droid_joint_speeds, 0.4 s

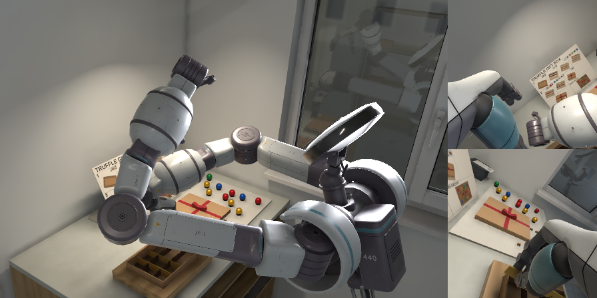R joints 118 -3 -109 72 -89 115 -14, 711 99 981, -1 -10 -99, -7 -99 10, 0, tips 21 49 152, 33 67 154, 9 68 154. L joints 122 45 -49 111 78 -115 56, 620 191 1434, 0 0 -100, -100 0 0, 119, tips 21 14 152, 30 -130 154, 6 -130 154. Torso joints 476. Base. Camera -295 1077 1971, 55 -72 -42, -77 -63 7

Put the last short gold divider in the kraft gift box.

[-0.02, -0.05, 0.00, 0.04, 0.10, -0.01, 0.18, 1.00, -0.003, 0.001, 0.000, 0.000, 0.000, 0.000, 0.000, 0.000, 0.000, 0.00, 0.00, 0.00, 0.00, 0.00, 0.00, 0.00, 0.00, 0.000, 0.000, 0.000, 0.000, 0.000, 0.000, 0.000, 0.000, 0.000, 0.000, 0.000, 0.000, 0.000]
